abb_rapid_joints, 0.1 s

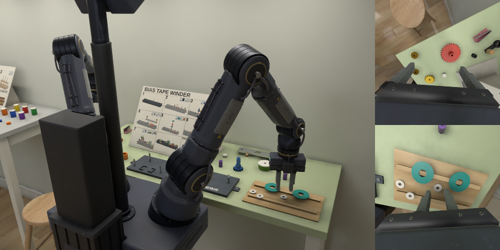R joints 23 11 -14 114 -20 45 -43, 324 -426 51, 0 0 -100, 34 -94 0, 32. L joints 1 13 -35 92 -10 66 29, 384 464 152, 1 0 -100, 87 -50 0, 110. Torso joints 493. Base. Camera -662 -608 663, 81 46 -37, 48 -87 -2
T_ROB_R: MoveAbsJ [22.9,11.5,-13.5,113.9,-19.6,44.6,-43.0], vmax, fine, tool0;
T_ROB_R: g_MoveTo 31.7;
T_ROB_L: MoveAbsJ [0.8,13.3,-35.1,91.9,-9.5,65.6,28.7], vmax, fine, tool0;
T_ROB_L: g_MoveTo 110.0;
Set_torso [493.3];
Set_base [0.0,0.0,0.0];

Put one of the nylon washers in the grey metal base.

T_ROB_R: MoveAbsJ [23.8,14.3,-13.9,114.4,-19.5,41.1,-43.2], vmax, fine, tool0;
Set_base [0.2,-0.3,0.0];
